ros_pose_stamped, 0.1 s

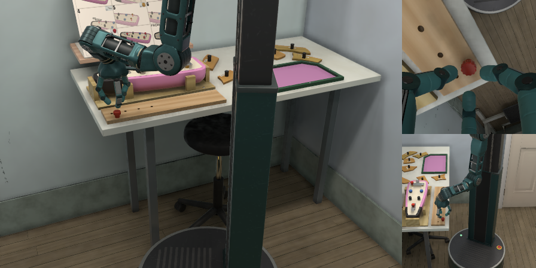R 321 -161 876, 0 0 -100, 58 81 0, 33, tips 0 -25 152, 21 12 152, -22 13 152. Base. Camera 8 1238 1549, 2 -87 -49, -100 -2 1
pose: {position: {x: 0.3206, y: -0.1606, z: 0.8757}, orientation: {x: -0.306, y: -0.952, z: -0.001, w: 0.000}}
gripper: {position: 0.0332}
thumb: {thumb_x: 0.0000, thumb_y: -0.0252, thumb_z: 0.1523}
index: {index_x: 0.0213, index_y: 0.0123, index_z: 0.1522}
middle: {middle_x: -0.0217, middle_y: 0.0125, middle_z: 0.1521}
base: {forward: 0.0000, left: 0.0000, turn_left: 0.000}

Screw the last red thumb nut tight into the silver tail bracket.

pose: {position: {x: 0.3201, y: -0.1615, z: 0.8616}, orientation: {x: -0.306, y: -0.952, z: -0.001, w: 0.000}}
gripper: {position: 0.0334}
thumb: {thumb_x: 0.0000, thumb_y: -0.0247, thumb_z: 0.1529}
index: {index_x: 0.0210, index_y: 0.0114, index_z: 0.1517}
middle: {middle_x: -0.0216, middle_y: 0.0129, middle_z: 0.1521}
base: {forward: 0.0001, left: 0.0000, turn_left: 0.000}
